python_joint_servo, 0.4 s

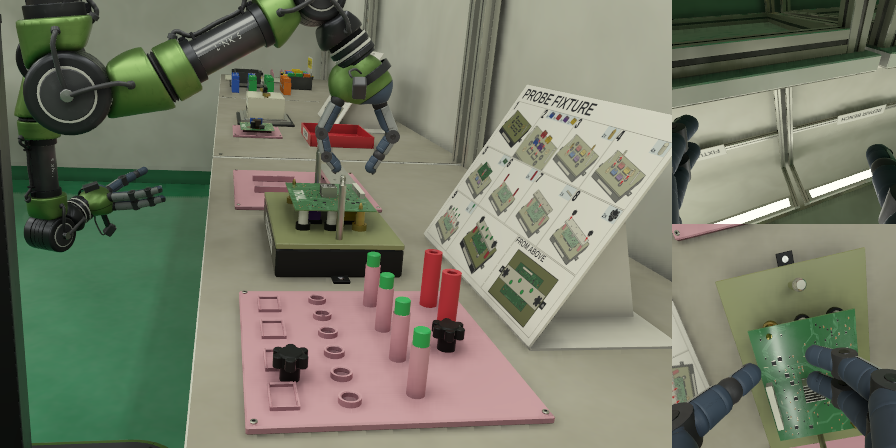R joints -8 0 120 -9 -82 -167, 497 -179 141, -1 1 -100, -99 12 2, 35, tips 0 -27 145, 12 25 146, -12 25 146. L joints -8 -20 22 -113 -108 93, 148 365 -28, 91 27 31, -32 94 13, 126, tips 0 75 145, 12 -74 147, -12 -74 147. Torso joints 709. Base. Camera 312 -1118 325, 17 95 -28, 99 -16 6
right.servo_j([-0.132, -0.002, 2.094, -0.150, -1.425, -2.918])
right.gripper.move(0.035)
right.move_thumb(0.000, -0.027, 0.145)
right.move_index(0.012, 0.025, 0.146)
right.move_middle(-0.012, 0.025, 0.146)
left.servo_j([-0.148, -0.344, 0.386, -1.979, -1.882, 1.630])
left.gripper.move(0.126)
left.move_thumb(0.000, 0.075, 0.145)
left.move_index(0.012, -0.074, 0.147)
left.move_middle(-0.012, -0.074, 0.147)
torso.move(0.709)
base.move(0.000, 0.000, 0.000)

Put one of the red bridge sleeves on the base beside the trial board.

right.servo_j([0.080, 0.091, 1.988, -0.197, -1.413, -2.862])
right.move_index(0.012, 0.026, 0.146)
